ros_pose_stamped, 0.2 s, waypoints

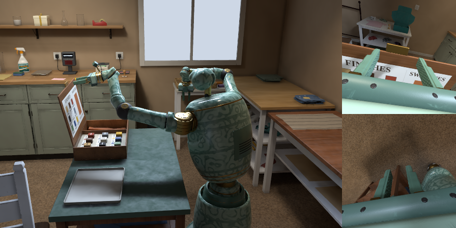R 584 -282 169, 9 -14 -99, -87 -50 -1, 30. L 741 508 408, 62 77 -17, 78 -63 -1, 78. Base. Camera -907 1364 834, 67 -67 -33, -70 -71 1
right_pose: {position: {x: 0.5844, y: -0.2823, z: 0.1693}, orientation: {x: 0.863, y: -0.499, z: 0.075, w: 0.041}}
right_gripper: {position: 0.0297}
left_pose: {position: {x: 0.7411, y: 0.5082, z: 0.4079}, orientation: {x: -0.692, y: -0.328, z: -0.578, w: 0.281}}
left_gripper: {position: 0.0779}
base: {forward: 0.0000, left: 0.0000, turn_left: 0.000}

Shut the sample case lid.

right_pose: {position: {x: 0.5839, y: -0.2827, z: 0.1687}, orientation: {x: 0.863, y: -0.499, z: 0.076, w: 0.041}}
right_gripper: {position: 0.0300}
left_pose: {position: {x: 0.7519, y: 0.5238, z: 0.4037}, orientation: {x: -0.696, y: -0.328, z: -0.575, w: 0.277}}
base: {forward: -0.0001, left: 0.0004, turn_left: -0.001}
